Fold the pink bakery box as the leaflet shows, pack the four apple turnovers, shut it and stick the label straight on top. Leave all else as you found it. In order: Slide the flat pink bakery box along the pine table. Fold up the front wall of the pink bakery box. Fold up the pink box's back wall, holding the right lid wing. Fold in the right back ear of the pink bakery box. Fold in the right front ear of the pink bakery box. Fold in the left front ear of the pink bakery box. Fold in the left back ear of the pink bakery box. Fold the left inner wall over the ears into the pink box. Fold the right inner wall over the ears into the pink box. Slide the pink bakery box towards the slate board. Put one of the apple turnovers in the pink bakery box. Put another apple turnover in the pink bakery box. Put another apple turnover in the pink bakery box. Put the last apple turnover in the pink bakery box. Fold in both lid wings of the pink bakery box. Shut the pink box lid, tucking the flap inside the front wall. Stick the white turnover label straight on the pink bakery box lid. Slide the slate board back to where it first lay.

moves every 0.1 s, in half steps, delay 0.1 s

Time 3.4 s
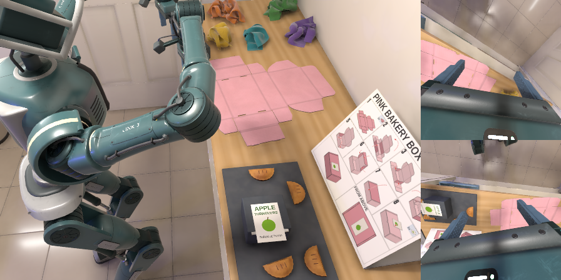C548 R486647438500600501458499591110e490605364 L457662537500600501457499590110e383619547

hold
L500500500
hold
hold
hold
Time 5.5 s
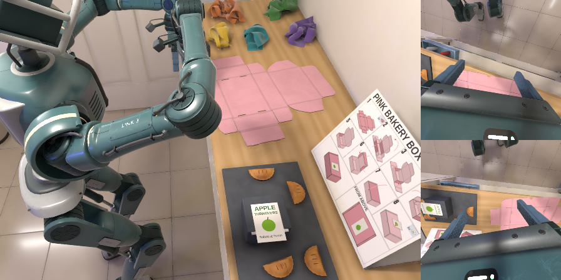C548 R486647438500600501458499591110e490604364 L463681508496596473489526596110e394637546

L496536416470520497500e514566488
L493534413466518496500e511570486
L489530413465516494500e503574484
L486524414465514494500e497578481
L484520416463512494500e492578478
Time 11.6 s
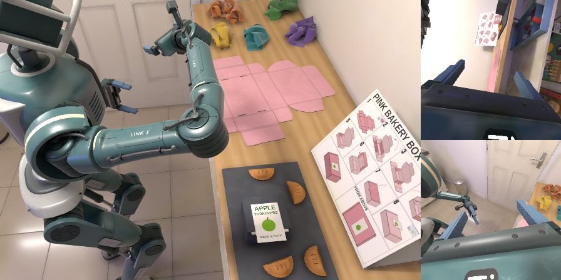C548 R461629479447535577577481561110e494616362 L422705490592500461500600500110e312688468

R564446543503558602500
R575458533499556609500
R585472527498554615500
R588488517497552621500
R588508509494552627500
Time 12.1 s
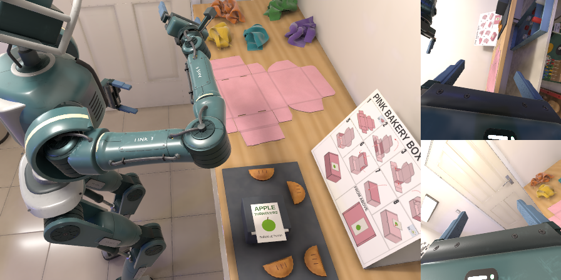C548 R477617489479497598577562518110e496623361 L422705490592500461500600500110e312688468

R583530500494550631500
R574554494493550633500e504526511
R565576489494550631500e504524513
R552592481493552625500e504524513
R541604473490554618500e503524517
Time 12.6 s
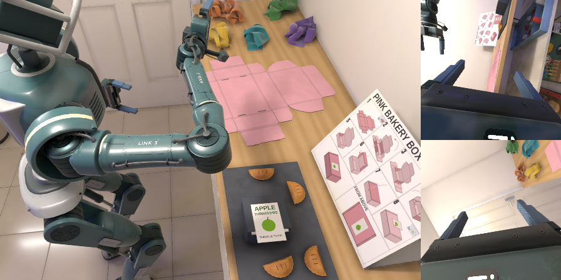C548 R498627489527507596473596501110e497629363 L422705490592500461500600500110e312688468

R530612467487556609500e501520518
R517616460485560599500e503518521
R506616452482560590500e501518520 Le502496500
R497606447480560580500e501514518 Le502494498
R488606441477560573500e501518518
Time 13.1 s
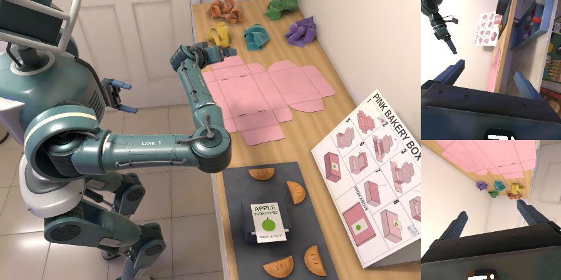C548 R504655479543552573411535528110e497635367 L422705490592500461500600500110e313687468

R482590442475558563500e501514518
R476580441475554552500
R473566443474550544500
R473554447475546538500
R474546451477540530500
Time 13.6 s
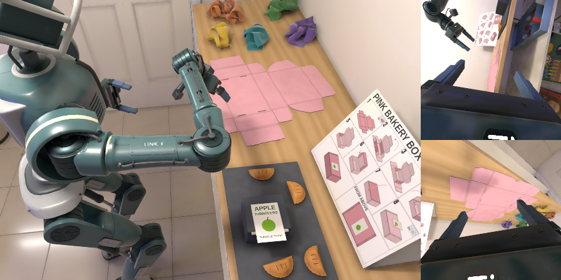C548 R499679464533586538427498568110e497639371 L422705490592500461500600500110e312688468

R475536457479534525500
R478526464482528519500
R483518471485522514500
R486514477488516510500
R491510484491510507500
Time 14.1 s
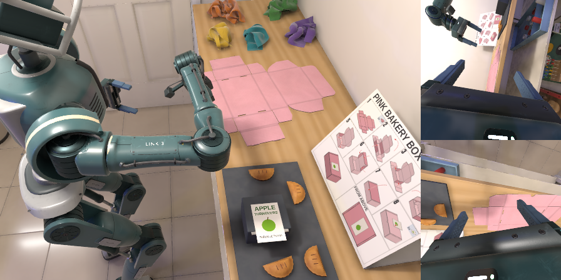C548 R493687454521597514451498587110e497642374 L422705490592500461500600500110e312688468

hold
hold
hold
B501501499
B504505497
B508510493
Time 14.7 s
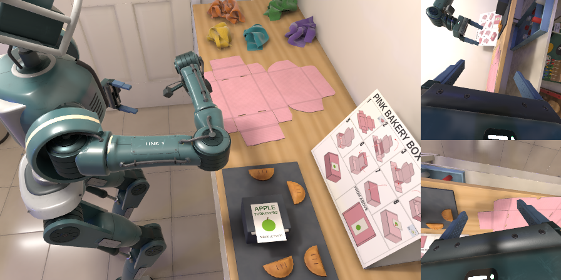C548 R492689452519598509455500589110e497642374 L422705490592500461500600500110e312688468

B513516489
B518521485
B522526482
B525529479
B528532476
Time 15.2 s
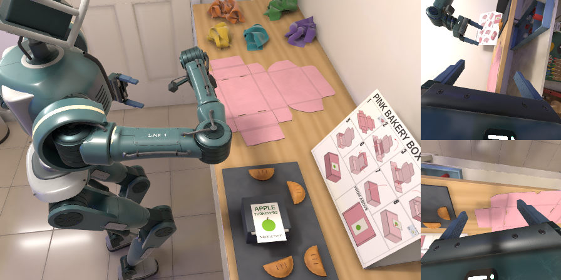C548 R496689458519598509458500591110e498642380 L429705499590500457500600500110e318688482

B530534475
L500500500 B531537474
B532537473
B532537473
B531536474
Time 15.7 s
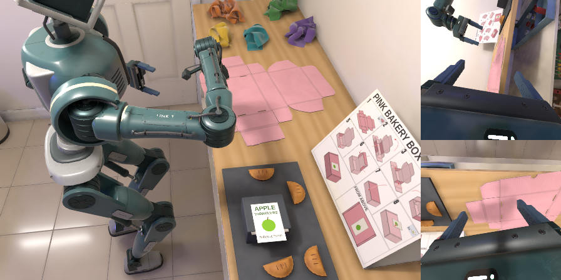C548 R507689471520598507467500594110e501642393 L443705518586500449500600500110e331688511

B529534475
B527531477
B525529479
B522525482
B517521485
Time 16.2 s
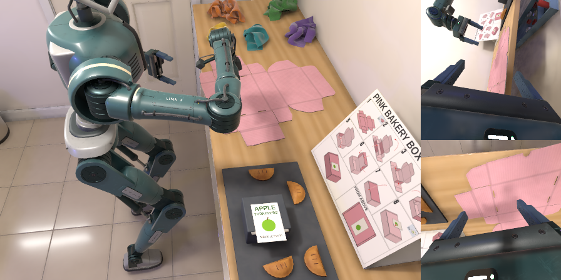C548 R518689482520598505475500597110e506642405 L458705534581500442500600500110e346688537

B513515489
B509510493
B504505497
hold
hold
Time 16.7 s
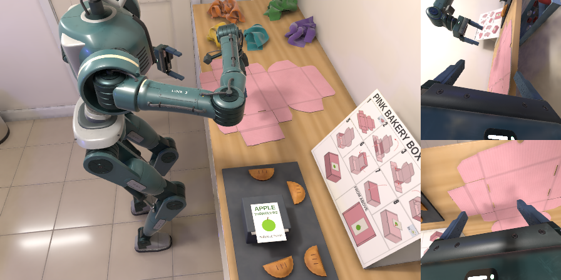C548 R523689486520598504479500598110e508642410 L466705541579500439500600500110e353688548

hold
hold
hold
hold
R518502487495462503490 L500500500500500500460
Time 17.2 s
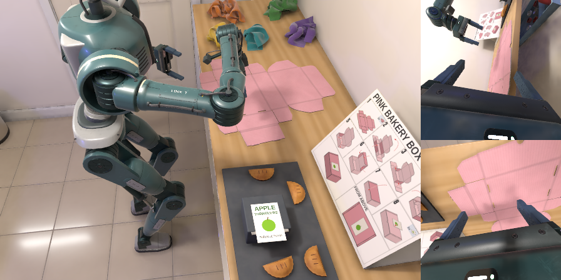C548 R522689486520598504479500598110e508642410 L465705541579500439500600500110e353688548

R537504476491422507500 L500500500500500500460
R546508467488404508500 L500500500500500500460
R544512469488404510500 L500500500500500500460
R544518471488402510500 L500500500500500500460
R544524471488402508500 L500500500500500500464
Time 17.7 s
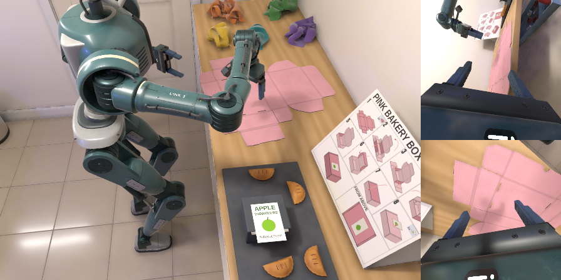C548 R532691479510599507421504561100e506642405 L465705541579500439500600500077e353688548

R546534469488404508500e500502502
R548542468488410508500
R548550470491424507500
R544558471493442505500
R539566474496464501500
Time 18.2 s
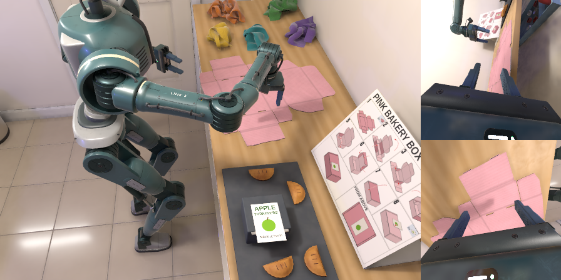C548 R544701471499600501401499489100e507645406 L465705541579500439500600500045e353688548

R534578479498480500500
R525586486
R516588491
R507566495
R502542500
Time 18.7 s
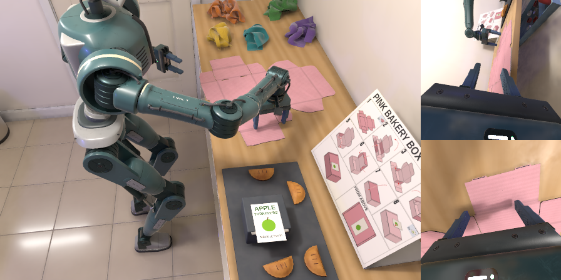C548 R551722467499600499403498476100e506654410 L465705541579500439500600500045e353688548

R500518500e502502502
hold
hold
hold
R498508502
R493506503500500498500
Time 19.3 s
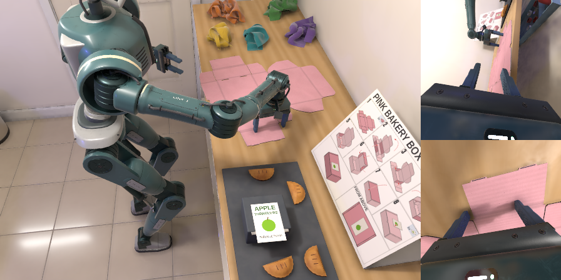C548 R551724467498600499403498476100e506655411 L465705541579500439501600500045e353688548

R479508503500502498500
R464510500500506498500
R449512491500510500500
R440512486500512500500
R436512483500512500500
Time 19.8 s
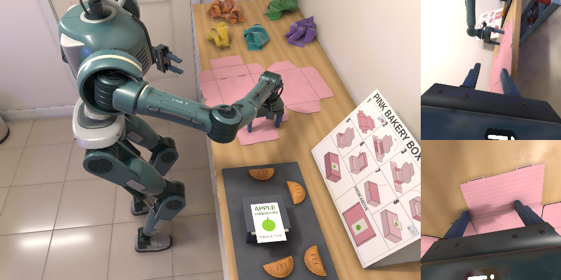C548 R544724467498600500402498480100e505655407 L465705541579500439500600500045e353688548

R436512483500512498500
R436512483500512500500
R440512484498512500500
R457512489498508500500
hold
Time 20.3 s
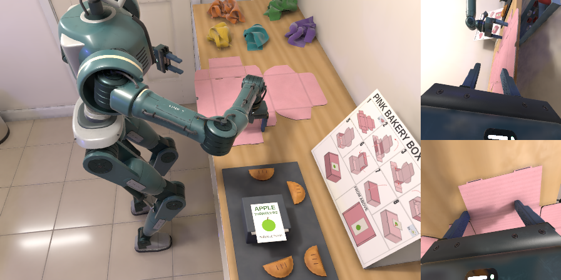C548 R529724463498600500400498491100e502656397 L465705541579500439500600500045e353688548

hold
R494510497
Re499496496
hold
R494510497
hold
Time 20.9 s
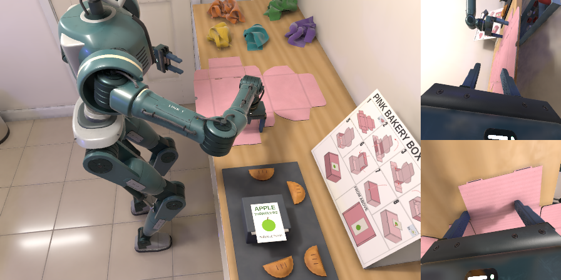C548 R529724463498600500400498491100e501656396 L465705541579500439500600500045e353688548

R490510496
R466510494
R444508492
R452504494
R476492496
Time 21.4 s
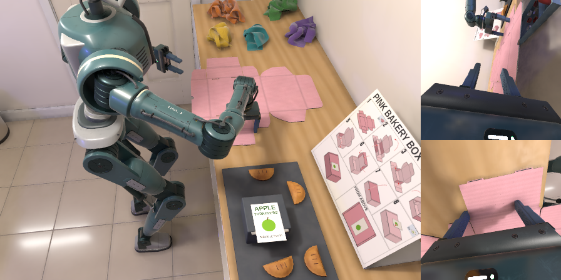C548 R522724462498600500400498491100e500656393 L465705541579500439500600500045e353688548

R492466499500502498500
R498438502500506498500
R495428507500518498500
R491432515503534496500
R483438526505554495500e506476501
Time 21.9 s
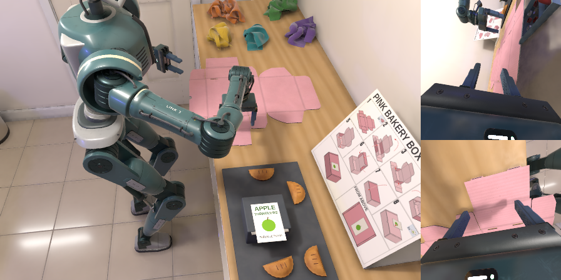C548 R520712463500600500400500500100e500652391 L465705541579500439500600500045e353688548

R478440533507572493500e509478510
R475446538508588491500e511484518
R473452538510596490500e512490526
R473458540510598490500e515490533
R473462540510598490500
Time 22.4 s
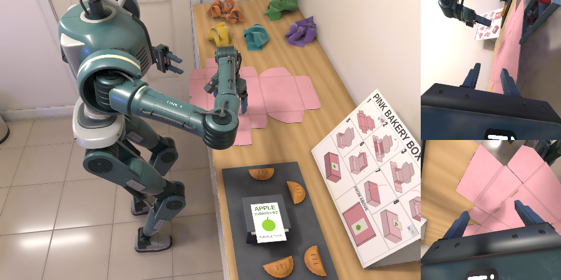C548 R514698472510599505425504566100e502648395 L465705541579500439500600500045e353688548

R473466540510598490500
R473468540510596491500
R478474535507578493500
R484484524505554495500
R492492513505530497500
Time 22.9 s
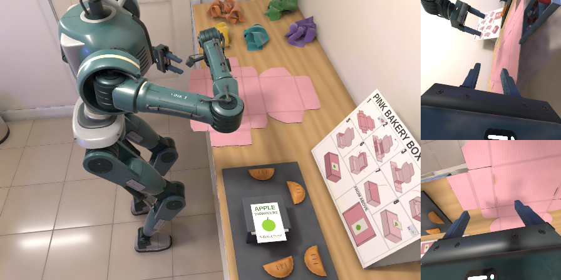C548 R507690482520598500493501600100e507646407 L465705541579500439500600500045e353688548

hold
hold
hold
hold
R539500511500528500470 L505536521500506500500
R577500521500556500500e508476536 L510574538500512500500
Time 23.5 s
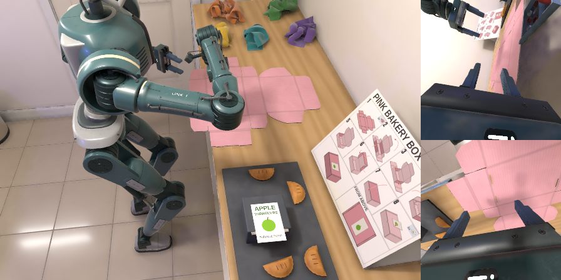C548 R507689483521598500503500600100e507646410 L465705541579500439500600500045e353688548

R587502525498562500500e509464542 L516588535500510500500
R572500520500552500500e506476538 L522578516
R541498509500530498500 L532552491
R516502503500512500500 L545530475
L550512458
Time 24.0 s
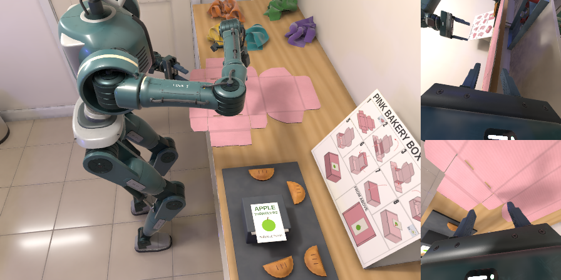C548 R524689487518598491544500590070e509642418 L471723545575499434501600500045e364697553

L546506447
L533502439
L519500438
L507498448
L498500463
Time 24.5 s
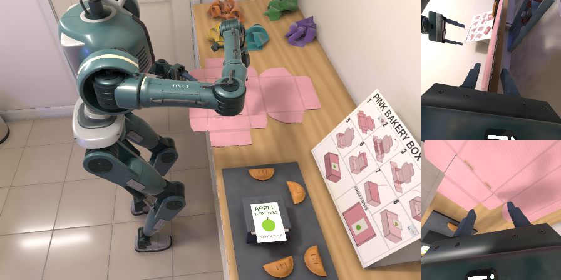C548 R524690487518598491545500590070e509642418 L480725531575500434501600500045e369702548

L497500479500502502500
hold
hold
hold
R502486502509518516500 L498500502500500500460
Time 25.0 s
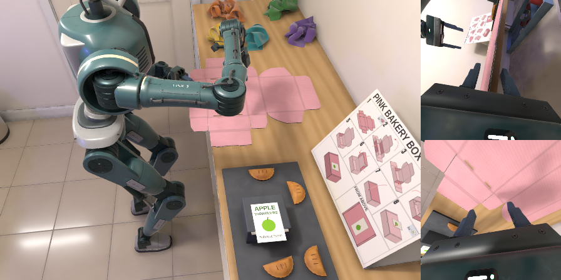C548 R524690487518598491544500590070e509642418 L480724527575500434500600500045e369702546

R503472505517538533500 L500500502500500500460
R507462507523554544500 L500500500500500500460
R509456510526560551500 L500500500500500500463
R514452511529564556500
R520450512529564556500 L500500500
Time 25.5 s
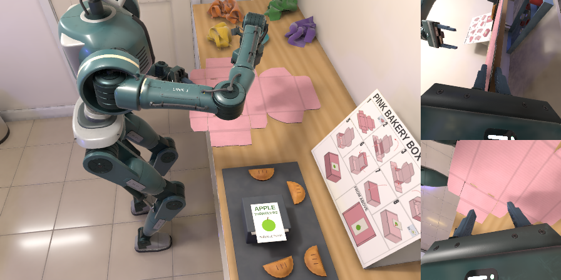C548 R525681489483598509575507566070e509644417 L480724528575500434500600500014e369702546

R527454511529564556500
R535456508529562556500
R544464504529562558500e495520481
R553468499531560558500 L500502500500500500500
R563476488531560558500 L500494500501500494500
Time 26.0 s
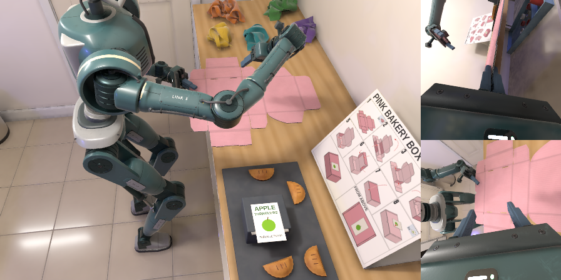C548 R534669491455573551589540522070e508649413 L480724528575500434500600500003e369702546

R573484478533560558500 L500482500500500486500
R579494467533560558500 L502466498502500476500
R587504454535558559500 L503458496501498468500
R589512442535556557500 L503456494500498465500
R588520434534552552500 L504458490500498465500
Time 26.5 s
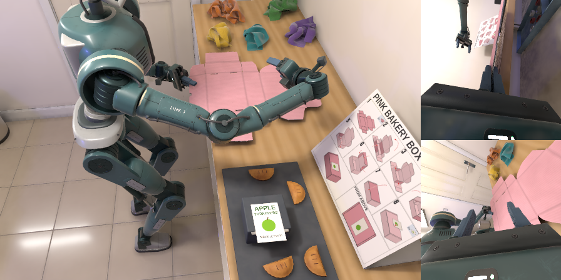C548 R555667482466528590561579499070e504659407 L480717527574487434518598501003e369703543

R577524432531544544500 L506460487501496468500
R563524440526536535500 L507464481501494468500
R537516464515520519500 L508466477501496468500
R512506488505508507500 L506468475501496470500
L505480485499496480500
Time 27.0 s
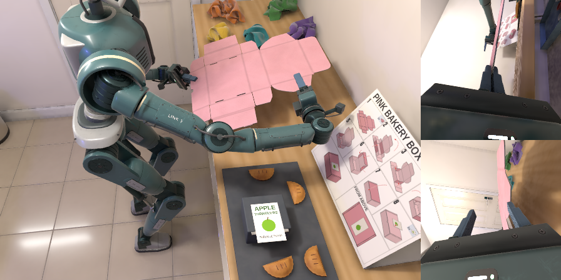C548 R570672468491500600535594503070e501667405 L482708523570468436545589504003e374706534

hold
hold
hold
hold
R497500528
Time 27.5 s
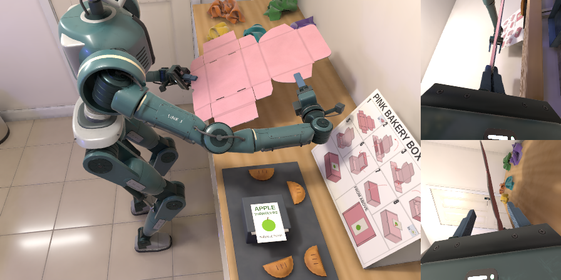C548 R570672468491500600535594503070e500667405 L482706521569463438550587504003e375706531

R495502554
R492504570 L500500500500500498500
R495504562
R498502538e504498515
R500502514
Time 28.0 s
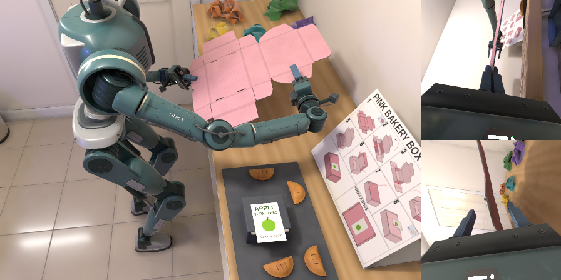C548 R569673481491500600535594503070e501669409 L482706521569464437550586505003e375706531

hold
hold
R498500500500500498460
R498500500500500498460
R500500500500500500460
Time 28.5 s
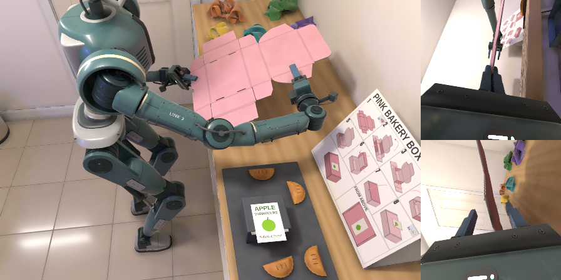C548 R569673482491500600535593503060e501669410 L482706521569464437550586505003e375706531

R502500500500500500460
R500498500500500500460
R500500500500500500463
R500500500
hold
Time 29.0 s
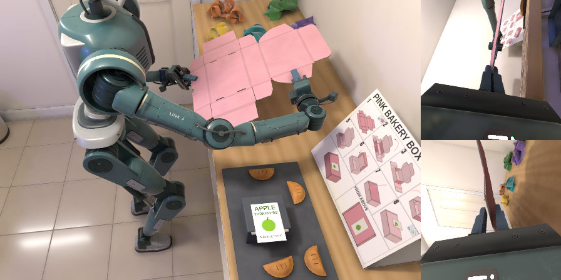C548 R569673482492500600535594503015e501669410 L482706521569464437550586505003e375706531

hold
hold
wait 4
R498500500
R494498499501500492500 L498502500499500506500
R490494498501500482500 L498506500498500512500
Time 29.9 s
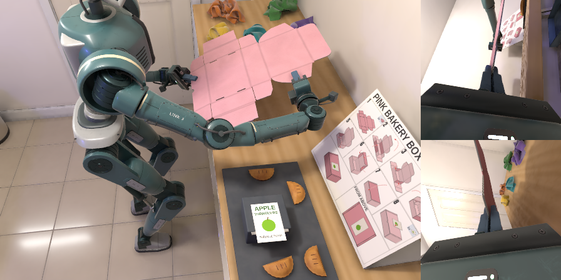C548 R569673482492500600536593503002e501669410 L482706521569464437550587505003e375706531

R482490497503498470500 L496510499496500522500
R476490498504498462500 L496514499497500528500e470484519
R474494498505498460500 L496518499497500532500e467484525
R474498500502498462500 L498518500496500534500e472484524
R474510500502498464500 L500522500496500534500
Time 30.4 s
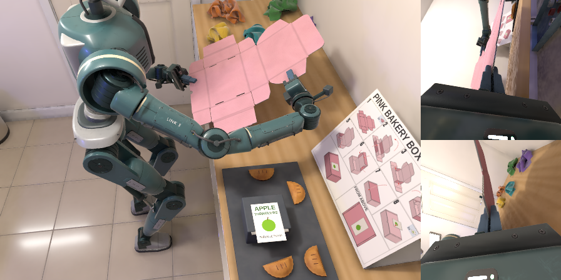C548 R564671481492500600561579505002e498673404 L481710521575479438529596502003e370703535

R474524498503498468500 L500522500499500532500
R472538499503498470500 L500524498498500534500
R467548500503498468500 L502526498497498540500
R461558501504496464500 L506530499495498552500
R455566500504496464500 L510532500494500560500
